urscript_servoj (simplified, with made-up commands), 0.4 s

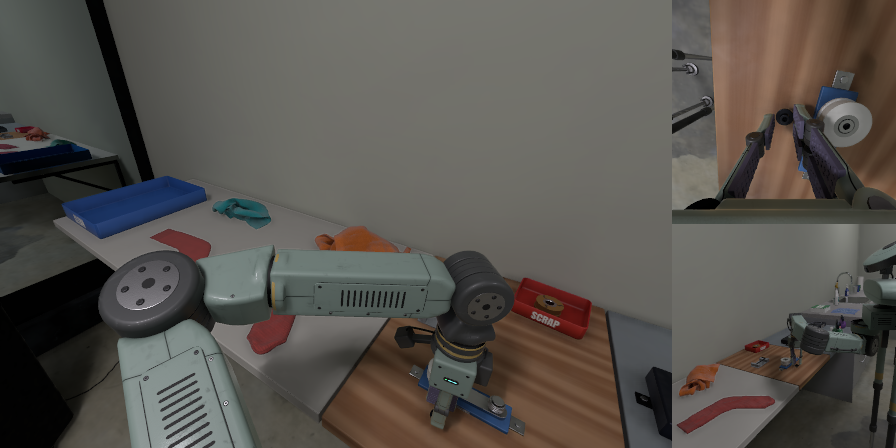R joints -54 106 79 131 71 88 -155, 566 -87 40, 0 0 -100, 97 -23 0, 24. Torso joints 585. Base. Camera 246 18 524, 87 18 -46, 20 -98 0
servoj([-0.9385, 1.8508, 1.3820, 2.2784, 1.2404, 1.5324, -2.6995])
rq_move(205)
set_torso([0.585])
set_base([0.000, 0.000, 0.0000])

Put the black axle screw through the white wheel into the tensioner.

servoj([-0.9371, 1.8439, 1.4003, 2.2839, 1.2581, 1.5215, -2.7024])
set_base([0.000, 0.000, 0.0002])
